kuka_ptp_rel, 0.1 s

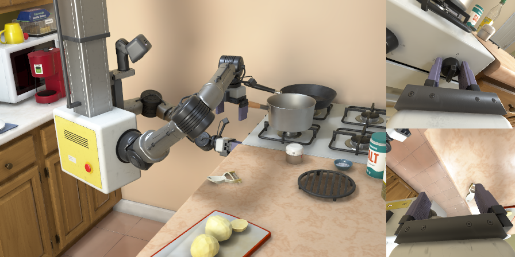R joints 21 127 5 114 134 -99 23, 290 -430 1110, 0 0 -100, 0 -100 0, 94. L joints 92 -11 -111 81 -42 -27 -22, 482 -335 875, 30 -95 0, -91 -29 30, 37. Torso joints 208. Base. Camera -969 -1449 1727, 67 64 -39, 68 -73 -3

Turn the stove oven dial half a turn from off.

L: PTP_REL {A1 0.86, A2 -0.36, A3 -0.94, A4 0.05, A5 0.03, A6 -0.60, A7 -1.86}
L: GRIP(24.0)
